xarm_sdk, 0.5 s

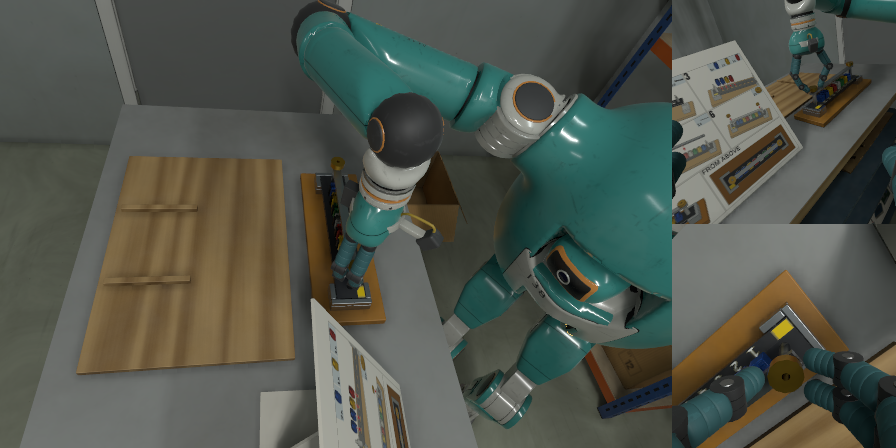R 404 -251 954, 1 0 -100, 97 25 1, 25, tips 0 -22 145, 12 21 147, -12 21 146. L 420 159 1069, 15 -97 -20, -96 -9 -28, 126, tips 0 75 145, 12 -74 147, -12 -74 147. Base. Camera 709 -100 1439, -52 -35 -78, -69 70 15
right.set_servo_cartesian([404.4, -251.2, 953.7, 179.5, -0.1, 104.7])
right.set_gripper_position(171)
right.move_thumb(0.0, -21.6, 145.3)
right.move_index(11.5, 20.8, 146.9)
right.move_middle(-11.5, 20.7, 146.4)
left.set_servo_cartesian([419.5, 159.1, 1069.0, -126.0, -70.1, -137.1])
left.set_gripper_position(850)
left.move_thumb(0.0, 75.2, 145.4)
left.move_index(11.5, -74.1, 146.5)
left.move_middle(-11.5, -74.1, 146.5)
base.move(0.0, 0.0, 0.0)

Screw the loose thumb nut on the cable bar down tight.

right.set_servo_cartesian([404.5, -252.3, 951.0, 179.6, 0.2, 141.4])
right.set_gripper_position(102)
right.move_thumb(0.0, -16.6, 145.3)
right.move_index(11.5, 14.8, 146.9)
right.move_middle(-11.5, 15.7, 146.4)
left.set_servo_cartesian([419.4, 159.0, 1069.0, -126.0, -70.1, -137.1])
